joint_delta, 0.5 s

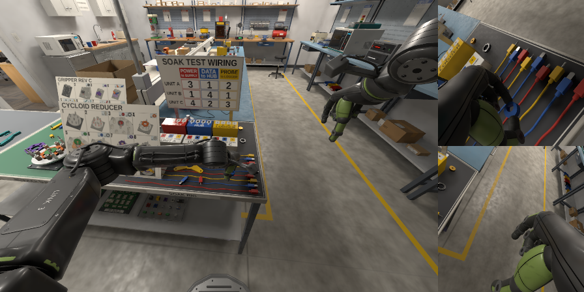R joints 136 65 -108 115 84 -87 61, 448 -310 1163, -1 0 -100, 97 -25 -1, 47, tips 15 3 124, 15 87 122, 6 43 75, -10 40 67, -21 39 60. L joints 80 19 -89 106 47 -73 65, 470 -51 931, 1 0 -100, -89 45 -1, 11, tips 17 -26 107, 18 -59 108, 6 -45 64, -10 -42 57, -22 -41 52. Torso joints 420. Base. Head 0 41. Camera 106 -3 1396, 75 0 -66, 0 -100 0

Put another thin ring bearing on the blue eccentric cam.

R400304447481424505835483t500512485i500491486m500500500r500500499l500500499 L524624512574630614261489t500498499i501505498m500500500r500500500l501501500 B500500500 E501500
